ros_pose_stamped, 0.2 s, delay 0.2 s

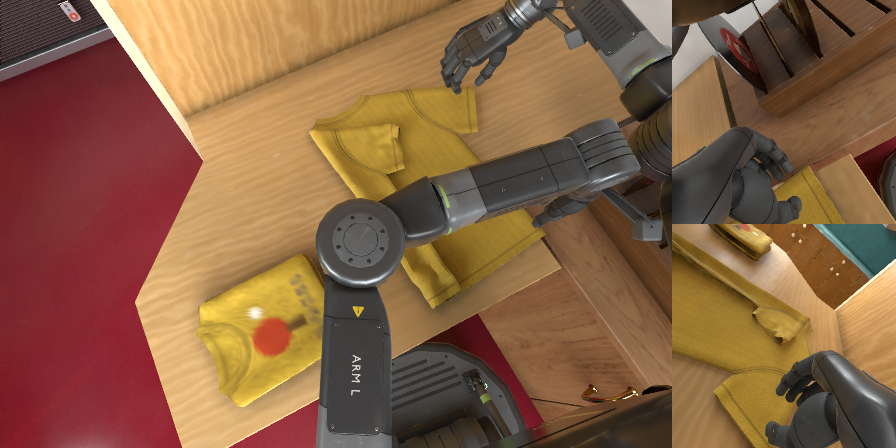R 659 -232 873, 0 1 -100, 4 100 0, 31, tips 15 24 125, 21 69 125, 4 70 125, -13 70 122, -27 72 109. L 365 -238 870, -7 30 -95, -20 93 31, 27, tips 15 -26 124, 21 -68 125, 4 -68 125, -12 -68 121, -28 -70 109. Base. Camera 245 159 1532, 33 -8 -94, -33 -94 -3
right_pose: {position: {x: 0.6593, y: -0.2317, z: 0.8733}, orientation: {x: -0.021, y: -1.000, z: -0.002, w: 0.001}}
right_gripper: {position: 0.0306}
right_thumb: {thumb_x: 0.0152, thumb_y: 0.0240, thumb_z: 0.1247}
right_index: {index_x: 0.0213, index_y: 0.0694, index_z: 0.1252}
right_middle: {middle_x: 0.0042, middle_y: 0.0699, middle_z: 0.1252}
right_ring: {ring_x: -0.0126, ring_y: 0.0699, ring_z: 0.1218}
right_little: {little_x: -0.0274, little_y: 0.0722, little_z: 0.1095}
left_pose: {position: {x: 0.3650, y: -0.2384, z: 0.8703}, orientation: {x: 0.103, y: -0.982, z: -0.157, w: 0.020}}
left_gripper: {position: 0.0273}
left_thumb: {thumb_x: 0.0149, thumb_y: -0.0256, thumb_z: 0.1242}
left_index: {index_x: 0.0212, index_y: -0.0676, index_z: 0.1254}
left_middle: {middle_x: 0.0042, middle_y: -0.0682, middle_z: 0.1251}
left_ring: {ring_x: -0.0125, ring_y: -0.0682, ring_z: 0.1214}
left_little: {little_x: -0.0278, little_y: -0.0702, little_z: 0.1091}
base: {forward: 0.0000, left: 0.0000, turn_left: 0.000}

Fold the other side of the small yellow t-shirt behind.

right_pose: {position: {x: 0.6596, y: -0.2324, z: 0.8733}, orientation: {x: -0.022, y: -1.000, z: -0.001, w: 0.001}}
right_gripper: {position: 0.0308}
right_thumb: {thumb_x: 0.0151, thumb_y: 0.0246, thumb_z: 0.1245}
right_index: {index_x: 0.0214, index_y: 0.0697, index_z: 0.1254}
right_middle: {middle_x: 0.0042, middle_y: 0.0700, middle_z: 0.1251}
right_ring: {ring_x: -0.0126, ring_y: 0.0701, ring_z: 0.1219}
right_little: {little_x: -0.0273, little_y: 0.0723, little_z: 0.1095}
left_pose: {position: {x: 0.3660, y: -0.2397, z: 0.8659}, orientation: {x: 0.103, y: -0.982, z: -0.156, w: 0.020}}
left_gripper: {position: 0.0274}
left_thumb: {thumb_x: 0.0149, thumb_y: -0.0258, thumb_z: 0.1242}
left_index: {index_x: 0.0207, index_y: -0.0677, index_z: 0.1248}
left_middle: {middle_x: 0.0047, middle_y: -0.0681, middle_z: 0.1248}
left_ring: {ring_x: -0.0129, ring_y: -0.0680, ring_z: 0.1218}
